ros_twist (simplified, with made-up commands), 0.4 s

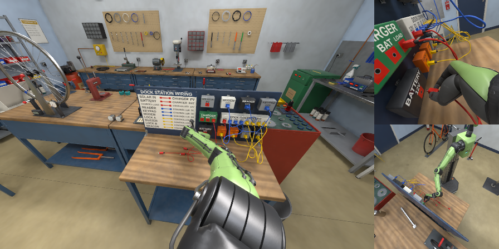R 334 -747 94, 25 -71 -66, -97 -21 -14, 2, tips 20 35 123, 16 59 125, 6 45 63, -10 43 56. Base. Head -60 36. Camera 94 -77 702, 41 -70 -58, -86 -50 0

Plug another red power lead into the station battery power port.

twist: {linear: {x: -0.003, y: 0.001, z: 0.002}, angular: {x: -0.07, y: 0.17, z: 0.39}}
gripper: {position: 0.000}
thumb: {thumb_x: -0.002, thumb_y: 0.008, thumb_z: -0.002}
index: {index_x: 0.002, index_y: -0.009, index_z: -0.002}
middle: {middle_x: 0.000, middle_y: 0.000, middle_z: 0.000}
ring: {ring_x: 0.000, ring_y: 0.000, ring_z: 0.000}
cmd_vel: {linear: {x: 0.000, y: 0.000}, angular: {z: 0.000}}
head: {pan: 0.00, tilt: 0.00}
